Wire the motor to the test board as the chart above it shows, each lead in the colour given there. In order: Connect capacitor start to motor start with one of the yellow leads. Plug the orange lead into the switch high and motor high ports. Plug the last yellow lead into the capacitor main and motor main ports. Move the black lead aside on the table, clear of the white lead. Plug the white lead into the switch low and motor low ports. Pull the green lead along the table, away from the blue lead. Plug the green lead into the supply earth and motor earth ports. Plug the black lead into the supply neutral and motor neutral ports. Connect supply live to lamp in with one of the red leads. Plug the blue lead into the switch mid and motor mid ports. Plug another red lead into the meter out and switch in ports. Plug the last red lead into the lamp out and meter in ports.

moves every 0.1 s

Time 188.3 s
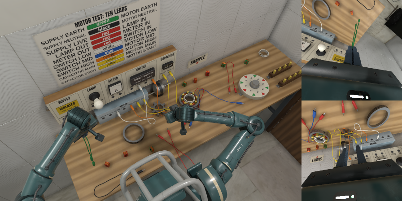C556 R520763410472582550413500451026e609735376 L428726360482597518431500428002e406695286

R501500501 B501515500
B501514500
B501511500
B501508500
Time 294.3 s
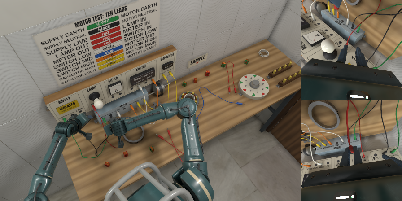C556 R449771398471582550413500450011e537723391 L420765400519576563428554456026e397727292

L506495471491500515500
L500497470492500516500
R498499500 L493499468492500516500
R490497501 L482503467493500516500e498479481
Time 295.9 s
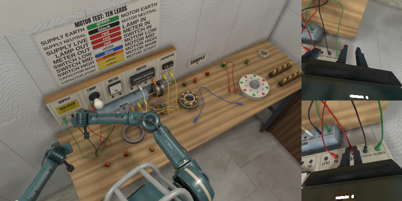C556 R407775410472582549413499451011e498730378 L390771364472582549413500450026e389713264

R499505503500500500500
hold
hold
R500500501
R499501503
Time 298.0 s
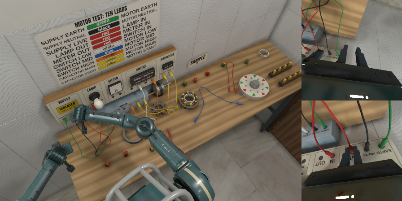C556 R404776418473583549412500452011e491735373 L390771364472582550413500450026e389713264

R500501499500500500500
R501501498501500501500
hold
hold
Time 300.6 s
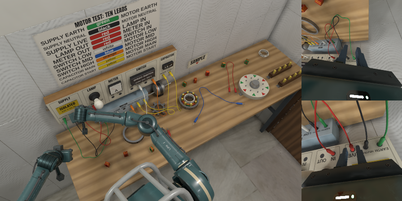C556 R405773415471581550413499451025e495732376 L399769360500583555400500501026e384719255

R517467471 L518496489499531500500e495512495
R521473464 L517496489498531500500
R524481459499501499500 L517495489499531501500
R527490456499503499500e518483504 L516497489499531501500
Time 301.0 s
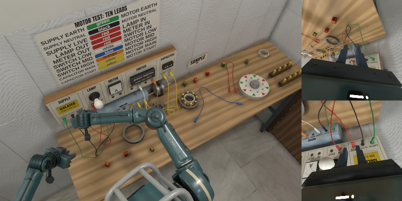C556 R414761400471582550413499452025e504723379 L406767355524584548411500545026e382724254

R529494456499505499500e515484502 L516497489499531501500
R532499459499510499500e510487500 L515498490499531501500
R534501464499515499500e505489498 L514498491499531501500
R533503469498518498500e500491496 L512499492499531501500
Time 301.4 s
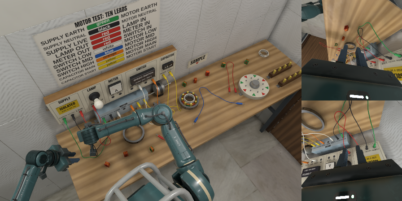C556 R427759382479582553407499464025e509717380 L413766351542585532440500580026e382728259

R530503473498519498500 L511500492499531501500
R528504475498519499500e497492494 L510501493499531501500
R527505477498519499500e499484490 L509501493500531501500
R526505480498519499500e500480488 L508501494500531501500
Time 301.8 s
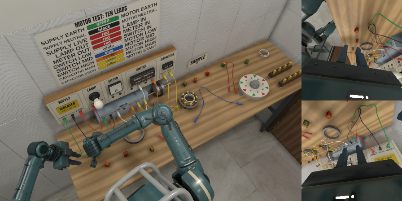C556 R439761372495584554400500491025e509712377 L417766348551586509482500598026e384730268

R525506481498519500500e500482488 L507502495500530501500
R523509483498519500500e499484488 L506503496500531501500
R521510485498519500500e498486488 L504504497500531502500
R518511487498518500500e498488489 L503504498500530502500
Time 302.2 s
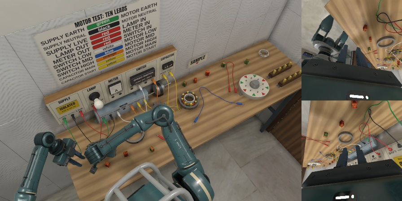C556 R449764364509585551402500519025e509705372 L420767346548587486528500596026e388730279

R517513489498518500500e498490490 L502505499500530501500
R515515491498519500500e496496494 L501505500500531501500e515498523
R514516493499519501500e496501499 L501505500501531501500e517490520
R513517494499518501500e496500498 L501504500501531501500e518484517
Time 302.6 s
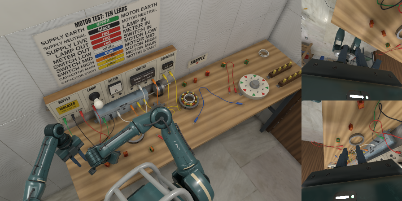C556 R455770360521587545409500542025e508703369 L420769345538587469563500578026e395729289

R512518494498518501500e497497495 L501504500501531501500e518483516
R511517494498518501500e497499497 L500504501501531501500e518487514
R510516494499518501500 L500505501501529501500e514493513
R509514495499514501500 L500504501500524501500
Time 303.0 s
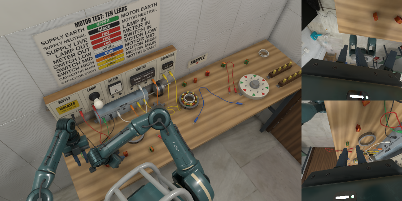C556 R461778358532588535426500567025e506703368 L421771346518588456593500537026e402724295

R506510497499510501500 L500503501500518501500
R503505498499506500500 L500501501501509500500
hold
R500500500 L500500499500500500500
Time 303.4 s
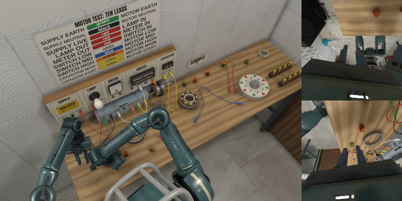C556 R462781357535588531433501574025e506704369 L421771346510588454598500521026e403724297

hold
L500500500
hold
B500498498
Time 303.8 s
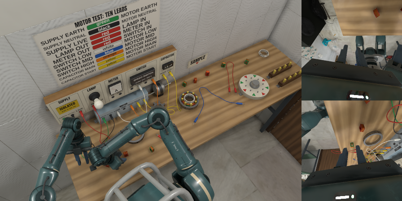C556 R462781357535588531433501574025e506704369 L421771346510588454598500521026e403724297

B500493492
B499486483
B498479474
B498473467
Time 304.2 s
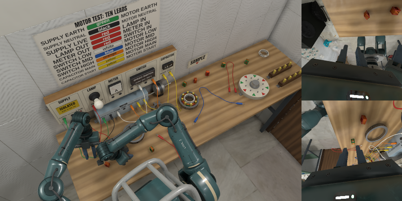C556 R473781363537588529437501578025e515704372 L431772355507588454599500516026e409724304

B498469463
B498467460
B497467460
B497468461
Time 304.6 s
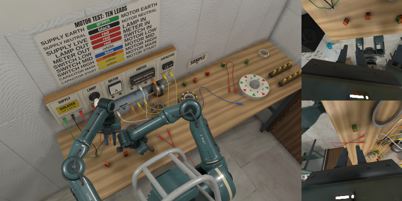C556 R493781373540588525446501584025e538704379 L450772369502588453600500505026e425724324

B498472465
B499477470
B499482478
B499489487
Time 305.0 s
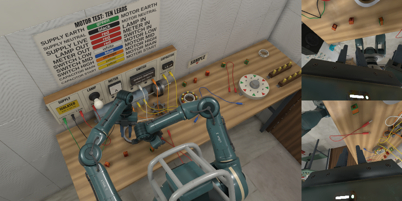C556 R512781381542588521454501589025e557704381 L469772381498588453600500496026e439724337

B500495494
B501495493
B503489486
B504481476
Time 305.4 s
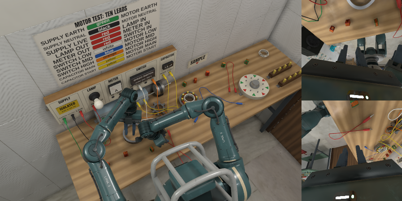C556 R518781383543588520457501590025e562704382 L474772385496588453600500493026e443724341

B505474468
B506469463
B506467460
B506467459
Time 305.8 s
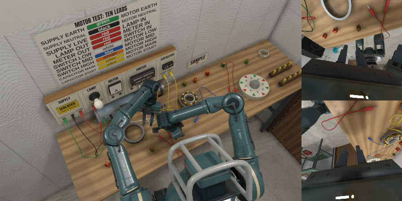C556 R540781392544588515467501595025e582704386 L497772399491588454598500481026e459724358

B506468460
B506471464
B505477471
B503483479
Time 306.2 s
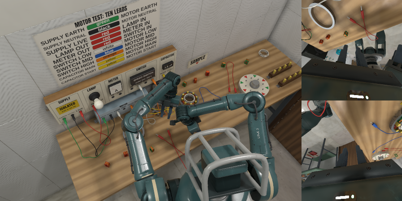C556 R561781398545589510477501597025e603704388 L519772409486588455596501471026e478724373

B501491488
B501496494
B503494492
B507487482
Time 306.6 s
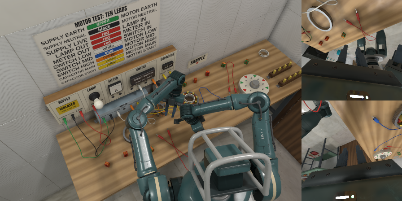C556 R565781399546588509480501598025e609704388 L524771411485588456595500469026e483724376

B511478471
B513472463
R501501501 B515468459
B515466456
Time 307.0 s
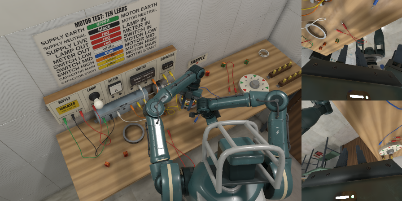C556 R588781406547588504491501600025e627704389 L548771422480588457591500458026e501724391

B515467457
B513470461
B511475467
B508482475
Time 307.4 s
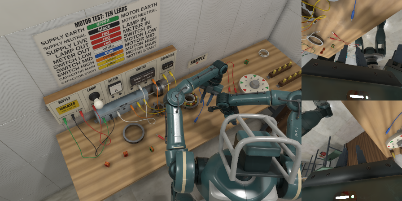C556 R611781409547588498502501600025e649704388 L573772430475588460586500448026e524724405

B505490485
hold
hold
hold
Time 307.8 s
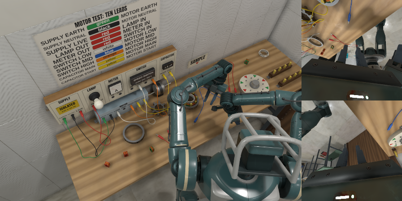C556 R613781409547588498504501600025e654704388 L576771430475588460585500447026e529724407

hold
hold
R509502506
R519504513
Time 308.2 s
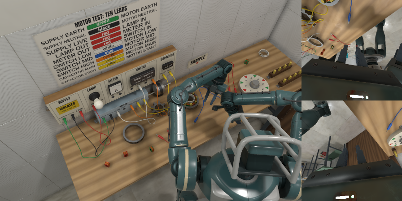C556 R616781411547588498504501600025e655704388 L576771430475588460585500447026e529724407

R531507521500501500500
R539508527 L499501500
R542509530500501500500 L490504502
R541509532500501500500 L478509504500499500500
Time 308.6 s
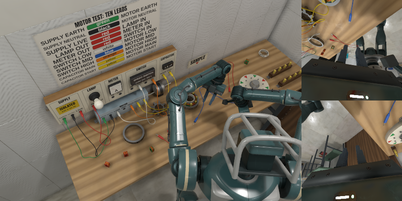C556 R633785423547588497505501600025e665708388 L573773431475588460585500447026e528724407

R535510536500501500500e513511502 L464514506500498500500
R527512540500501500500 L455518507500498500500
R512512545501501500500 L451521508500498500500e462507495
R496513549501501500500 L457525508500498500500e469508495
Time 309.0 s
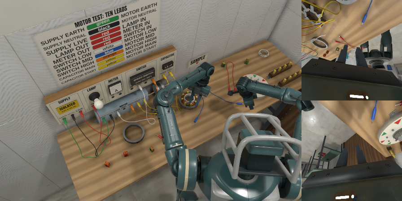C556 R642790441546588496507501600025e667715391 L554781434476588460587500450026e513727406

R481512547500501500500 L481531507499497500500
R472512544500501499500 L508535506499497500500
R472515539501501500500 L527532504500498500500
R476519534 L533526501
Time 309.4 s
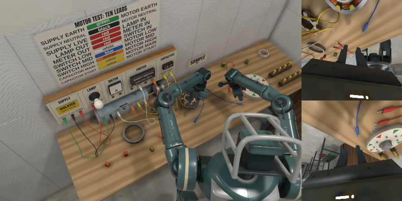C556 R632796459547588495510501600025e648728399 L559795436478588458588500453026e514735408

R486525526 L531528500e527515507
R500537515 L524539501500503500500e525519505
R511541507501500500500 L515543501500506500500e519520503
R514535502e510522502 L507537500501506500500
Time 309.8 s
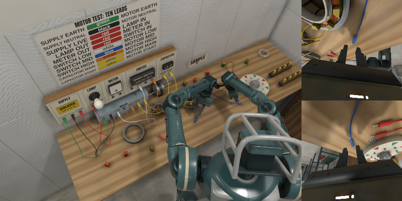C556 R634811464547588495510501600025e639743401 L567811436476588459586500448026e525743411

R510521500 L501524500501504500500
R504510499 L499511500
hold
hold
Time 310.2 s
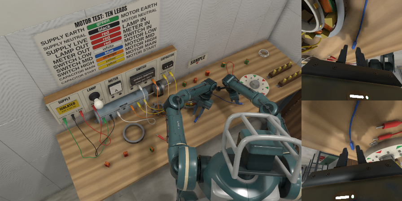C556 R636815464547588495510500600025e642747402 L567815436474588460584500446026e526746411

L500500500
hold
hold
R499499500 L499500500
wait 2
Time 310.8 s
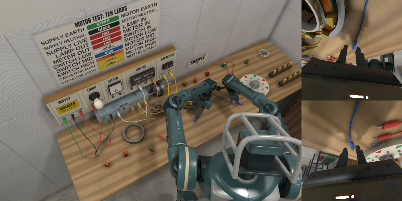C556 R635815464547588495510500600025e642746402 L567815436475588460584500446026e526746411

hold
R500501500
R501503500500501500500
R502504500
R503505500500502500500
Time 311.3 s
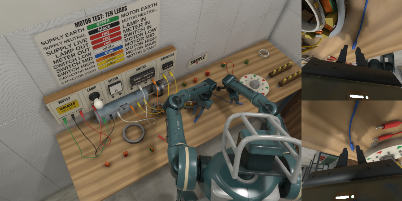C556 R636816464547588495511500599025e642747402 L567815436475588460584500446026e526746411

R503505500500502500500
R502505500500502500500
R502504500
R503504500500501500500
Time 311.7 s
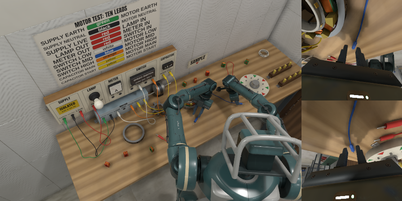C556 R637818464547588494513500599025e641749402 L567815436475588460584500446026e526746411

R504504500500501500500
R504505499500501500500
R504504499
R503504499
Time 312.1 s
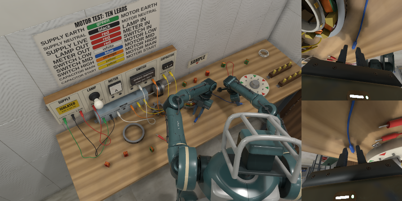C556 R639819464546588493515500599025e642750402 L567815436475588460584500446026e526746411

R503504500
R504504500
R504503499500501500500
R504503499
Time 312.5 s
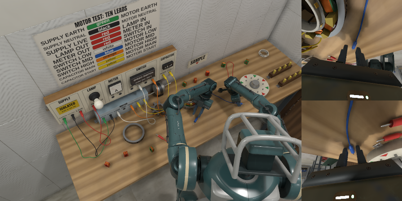C556 R640821464546588493515500599025e643751402 L567815436475588460584500446026e526746411

R504503499
R504504500
R500500500
hold
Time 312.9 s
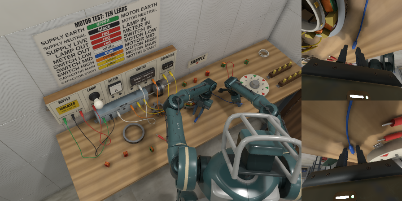C556 R641821464546588493515500599025e644751402 L567815436475588460584500446026e526746411

hold
hold
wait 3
L500501499
L501503499500499500500
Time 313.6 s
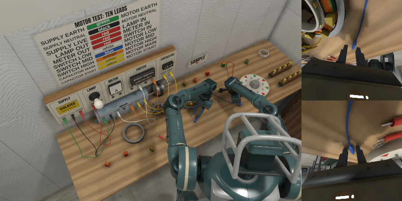C556 R641821464546588493515500599025e644751402 L567815436475588460584500446026e526746411

L502505498500498500500
L502506498500497500500
L502506497
L501505498500498500500
